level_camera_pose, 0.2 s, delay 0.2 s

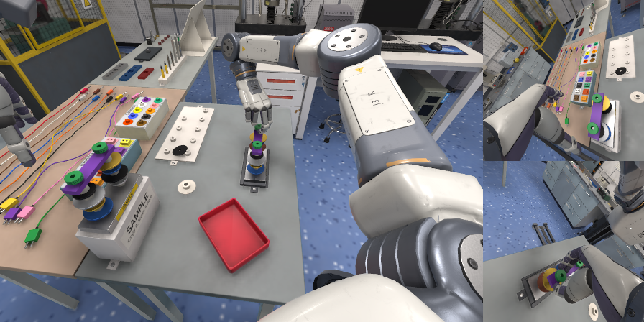R 52 399 562, 0 100 0, 46 0 -89, 29, tips 16 25 124, 24 69 125, 6 69 125, -10 40 64, -21 39 59. L -327 210 267, 0 100 0, 58 0 -81, 96, tips 15 12 123, 21 -106 124, 4 -106 125, -13 -107 122, -28 -104 102. Base. Head -36 45. Camera 538, 0 70 71, 100 0 0
R513600391500600500546500411029t500500500i500500500m500500500r500500500l500500500 L418553317500600500558500419096t500500500i500500500m500500500r500500500l500500500 B500500500 E500500

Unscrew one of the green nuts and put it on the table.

R514600391500600501454500411030i500499500r500500501 L418552317
